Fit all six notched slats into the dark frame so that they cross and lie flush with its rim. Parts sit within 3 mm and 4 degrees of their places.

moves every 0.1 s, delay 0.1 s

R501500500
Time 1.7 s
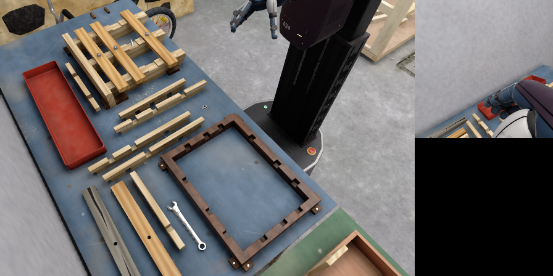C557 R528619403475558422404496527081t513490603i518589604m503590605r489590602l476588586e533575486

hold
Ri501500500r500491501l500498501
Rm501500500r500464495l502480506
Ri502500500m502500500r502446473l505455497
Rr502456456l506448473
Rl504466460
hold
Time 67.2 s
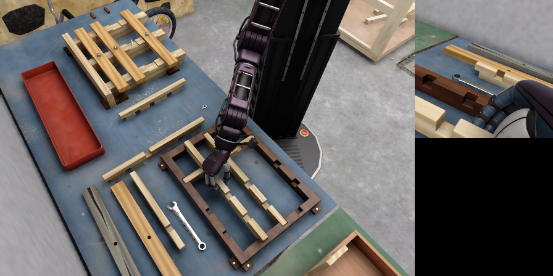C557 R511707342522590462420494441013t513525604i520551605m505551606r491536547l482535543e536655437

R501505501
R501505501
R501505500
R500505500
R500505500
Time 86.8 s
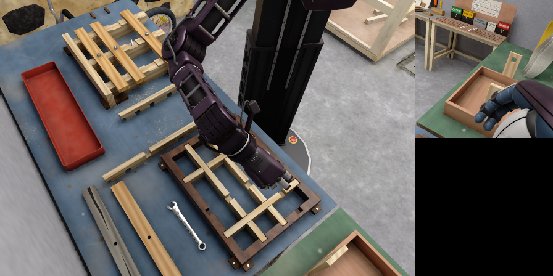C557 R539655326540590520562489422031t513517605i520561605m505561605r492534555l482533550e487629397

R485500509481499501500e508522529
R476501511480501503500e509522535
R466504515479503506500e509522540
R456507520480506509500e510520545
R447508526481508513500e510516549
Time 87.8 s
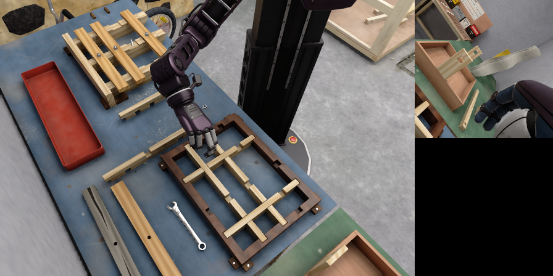C557 R494660348501591458563467429031t513517605i520561605m505561605r492534555l482533550e497646441

R446495552500508526500e508491541
R455493548502507523500e507491535
R464492541503506519500e506491528
R475492531503504515500e505492520
R485494518502502510500
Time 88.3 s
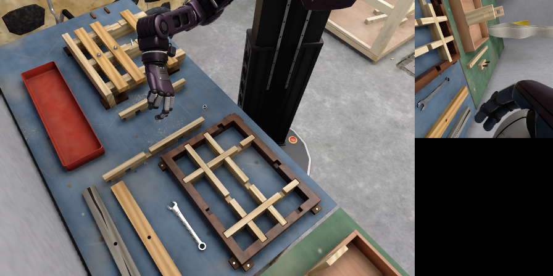C557 R465657375458582460561493421031t513517605i520561605m505561605r492534555l482533550e501642462

R494498507
hold
hold
hold
hold
hold
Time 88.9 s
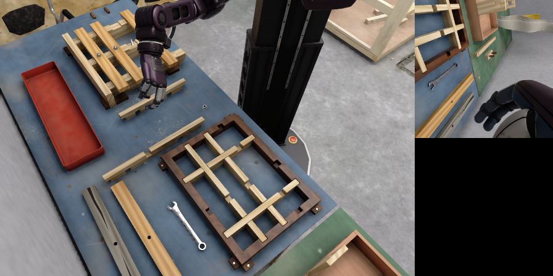C557 R460656380450578462560500420031t513517605i520561605m505561605r492534555l482533550e502640465

hold
R502500498
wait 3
R501504499
R501510499
R501519499
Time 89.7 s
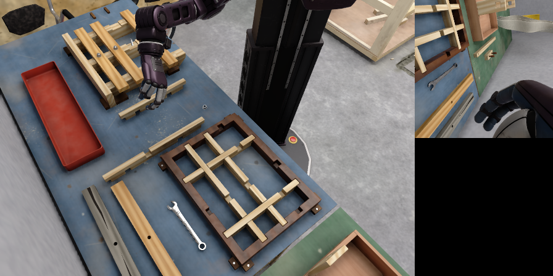C557 R461656380450578462560500420031t513517605i520561605m505561605r492534555l482533550e502640465

R501527499
R501536499
R501542500
R502544500e515511493
R502544499
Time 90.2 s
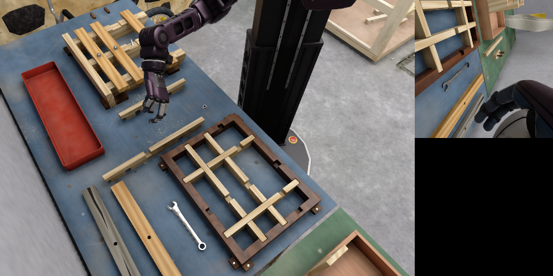C557 R460672380450578462560500420031t513517605i520561605m505561605r492534555l482533550e507643464

R502544499
R501542500
R501539500
R501532499
R501522500
